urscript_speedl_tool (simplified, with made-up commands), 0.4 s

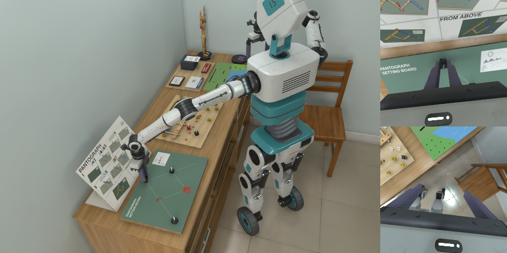R 345 1012 1784, 0 100 0, 88 0 47, 128. L -342 1288 1085, 0 100 0, 30 0 95, 21. Base. Camera 1344, -5 66 75, 100 8 0

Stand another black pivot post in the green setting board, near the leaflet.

right: speedl(in_tool([0.000, 0.000, 0.000, 0.00, 0.00, 0.00]), a=5)
right: rq_move(0)
left: speedl(in_tool([-0.002, 0.001, 0.020, 0.00, 0.00, 0.00]), a=5)
left: rq_move(225)
set_base([0.000, 0.000, 0.000])
